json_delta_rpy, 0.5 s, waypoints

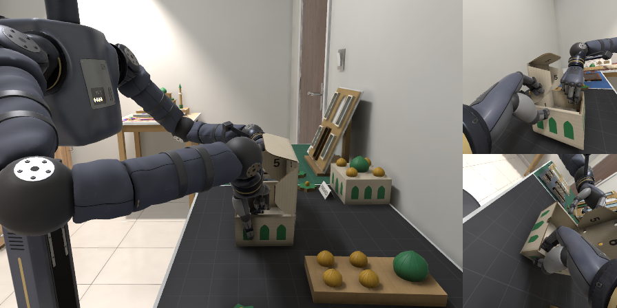R 487 -123 39, 13 4 -99, -6 100 4, 3, tips 13 32 124, 17 50 123, 3 51 123, -10 43 56, -22 42 51. L 525 37 123, 0 -77 -64, -60 51 -62, 38, tips 15 -20 124, 23 -71 126, 7 -74 125, -10 -40 66, -22 -39 59. Base. Camera 533 -797 378, -12 96 -24, 99 11 -2

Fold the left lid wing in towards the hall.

{"right": {"position": {"x": 0.0, "y": 0.0, "z": -16.0}, "rotation": {"roll": -0.2, "pitch": 0.9, "yaw": -0.2}, "grip": 0.00, "thumb": {"thumb_x": 6.7, "thumb_y": 35.6, "thumb_z": -16.1}, "index": {"index_x": 2.3, "index_y": -12.9, "index_z": -5.5}, "middle": {"middle_x": 2.6, "middle_y": -11.5, "middle_z": -6.3}, "ring": {"ring_x": -0.1, "ring_y": 0.0, "ring_z": 0.0}, "little": {"little_x": 0.4, "little_y": 0.1, "little_z": 0.0}}, "left": {"position": {"x": 4.2, "y": -1.5, "z": -2.0}, "rotation": {"roll": 0.0, "pitch": 0.1, "yaw": 0.0}, "grip": 0.40, "thumb": {"thumb_x": 0.2, "thumb_y": -0.4, "thumb_z": 0.0}, "index": {"index_x": 1.1, "index_y": -2.9, "index_z": 0.0}, "ring": {"ring_x": -0.1, "ring_y": -0.6, "ring_z": 0.0}, "little": {"little_x": 0.2, "little_y": 0.0, "little_z": 0.1}}}
